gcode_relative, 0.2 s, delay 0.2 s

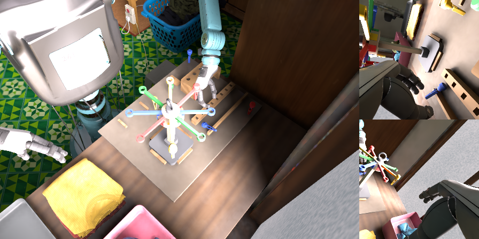R 447 -282 353, 26 22 -94, 72 61 34, 96, tips 15 -12 123, 21 106 124, 4 106 125. L 511 284 125, 51 6 -86, -13 99 -1, 37, tips 15 -21 124, 21 -73 125, 4 -73 125. Base. Camera 879 -238 991, -37 37 -85, 68 73 2

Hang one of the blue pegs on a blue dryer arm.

T2 G91 G1 X2.5 Y-15.4 Z-14.7 A0.0 B-0.4 C-1.0 S37.1
